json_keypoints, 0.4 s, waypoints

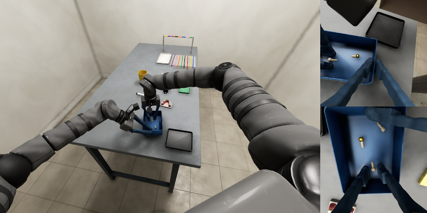R 608 -190 18, 0 0 -100, 23 97 0, 18. L 500 -137 43, -26 -67 -69, -93 36 0, 1. Camera 95 -32 630, 66 -28 -70, -39 -92 0
{"right": {"points": [607.7, -189.7, 137.9, 603.3, -208.0, 17.9, 612.1, -171.2, 17.9]}, "left": {"points": [530.6, -56.4, 125.9, 489.6, -133.3, 42.6, 509.6, -140.9, 42.6]}}

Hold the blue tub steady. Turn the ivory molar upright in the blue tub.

{"right": {"points": [608.1, -190.1, 135.9, 605.0, -204.0, 15.9, 611.4, -175.9, 15.9]}, "left": {"points": [530.9, -57.0, 127.2, 490.1, -133.1, 43.3, 508.7, -140.5, 43.3]}}
